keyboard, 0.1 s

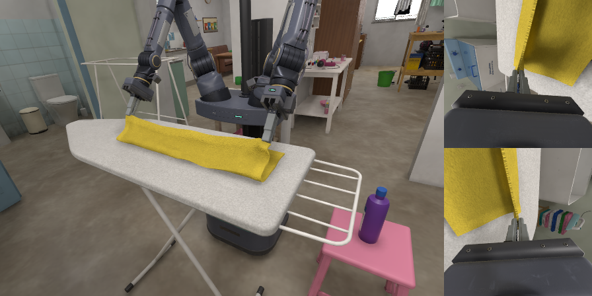R -372 256 842, -35 76 -55, -41 -65 -64, 3. L 99 256 540, -35 76 -55, 41 65 64, 2. Camera 1228, -3 46 89, 100 7 0

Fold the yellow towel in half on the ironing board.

R> d6 f7 w11 k1 j1 x2 L> d7 f7 w10 k1 j1 x2
